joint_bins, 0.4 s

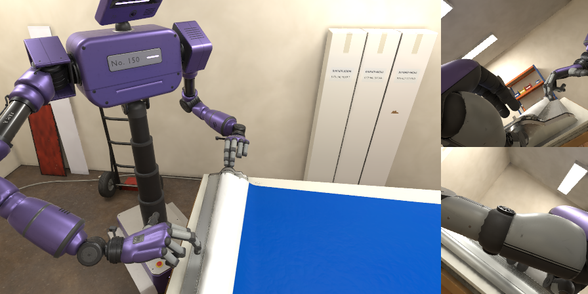R joints 62 46 -100 80 -148 -32 -147, 800 -174 937, 34 62 -70, 34 62 71, 74, tips 210 24 97, 37 124 219, 7 124 219, -16 59 116, -28 52 140. L joints -33 13 15 116 117 -53 -97, 463 297 949, 57 -59 -56, -42 37 -82, 49, tips 26 -68 217, 37 -143 220, 7 -143 219, -18 -75 98, -38 -74 89. Torso joints 656. Camera 1471 -507 1840, -69 51 -51, 60 80 -1

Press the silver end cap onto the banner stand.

124 125 128 122 128 124 126 113 128 128 128 128 128 128 128 128 128 128 128 128 128 128 128 131 129 125 130 125 132 132 74 128 128 128 128 128 128 128 128 128 128 128 128 128 128 128 127
